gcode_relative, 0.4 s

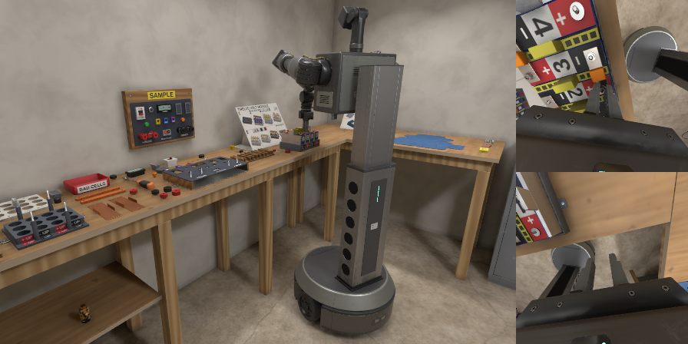R 501 -291 1032, 0 0 -100, 38 -92 0, 27. L 471 -33 974, 0 0 -100, -99 12 0, 9. Base. Camera -1140 1154 1321, 84 -44 -30, -46 -89 0

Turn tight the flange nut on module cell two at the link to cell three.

T2 G91 G1 X-0.1 Y0.0 Z0.0 A-0.2 B-0.3 C0.0 S19.1
